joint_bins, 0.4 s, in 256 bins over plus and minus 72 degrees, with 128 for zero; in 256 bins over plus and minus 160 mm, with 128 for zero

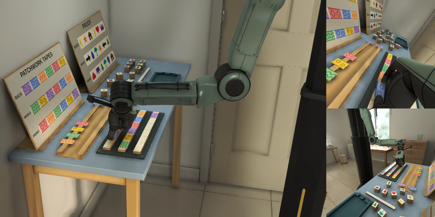R joints -29 7 83 -39 -88 109, 549 106 825, 21 5 -98, 26 -97 1, 22, tips 22 27 128, 23 84 130, 8 52 85, -13 50 74. Torso joints 772. Base. Camera -183 1212 1565, 40 -81 -43, -89 -45 3

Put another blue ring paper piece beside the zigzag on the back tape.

128 135 117 129 121 140 45 128 128 128 128 128 128 128 128 128 128 128 128 128 128 128 128
